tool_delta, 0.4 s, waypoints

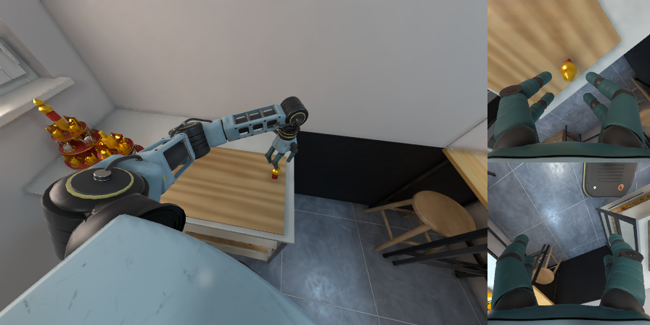R 442 335 -91, 0 100 1, -81 0 59, 112, tips 19 -66 131, 19 66 131, -19 66 131, -19 -66 131. L 141 503 404, -1 100 0, 83 1 56, 48, tips 18 32 131, 19 -32 131, -19 -32 131, -19 32 131. Base. Head 36 52. Camera 1396, 0 79 62, 100 0 0

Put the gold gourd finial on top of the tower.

R500501500t500500500i500500500m500500500r500500500 L500501507499500500499i500500500m500500500r500500500 B500500500 E500500
